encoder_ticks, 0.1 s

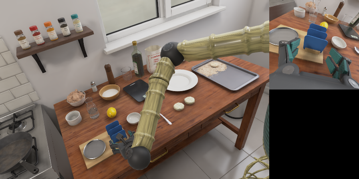R joints 76 4 66 95 27 107 -49, 720 111 922, 75 -44 -50, -51 -86 0, 91. Torso joints 827. Base. Camera 292 495 1632, 48 -64 -60, -85 -49 -16
2916,2095,2794,3134,2358,3269,1494,91,827,0,0,2048

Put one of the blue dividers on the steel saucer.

2917,2100,2788,3124,2354,3252,1490,89,827,0,0,2048
